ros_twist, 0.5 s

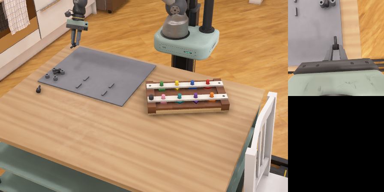R 366 -453 71, 49 5 -87, 0 -100 -6, 20. Camera 1871 694 1098, -72 -35 -60, -43 90 -1

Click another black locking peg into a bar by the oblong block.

twist: {linear: {x: 0.061, y: 0.179, z: 0.100}, angular: {x: 0.39, y: 0.41, z: -0.22}}
gripper: {position: 0.000}
